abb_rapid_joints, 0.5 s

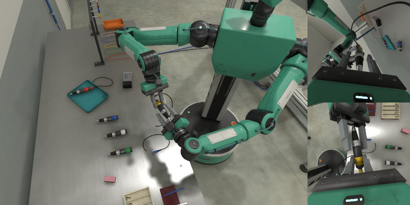R joints 60 77 -43 124 -85 83 -3, 496 -344 236, 30 30 -91, 74 -68 1, 25. L joints 64 -17 -53 45 129 -83 144, 524 -314 234, -68 -74 -1, 53 -47 -71, 52. Torso joints 639. Camera 999 -200 936, -57 -19 -80, -31 95 0
T_ROB_R: MoveAbsJ [59.6,77.0,-42.6,123.8,-85.3,83.2,-3.0], vmax, fine, tool0;
T_ROB_R: g_MoveTo 25.1;
T_ROB_L: MoveAbsJ [64.0,-17.5,-53.2,45.1,128.8,-83.0,144.0], vmax, fine, tool0;
T_ROB_L: g_MoveTo 51.9;
Set_torso [638.8];

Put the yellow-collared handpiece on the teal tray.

T_ROB_R: MoveAbsJ [55.5,90.6,-41.8,127.6,-81.8,75.4,-1.1], vmax, fine, tool0;
T_ROB_R: g_MoveTo 0.0;
T_ROB_L: MoveAbsJ [65.9,-15.3,-51.1,40.9,129.7,-88.4,142.3], vmax, fine, tool0;
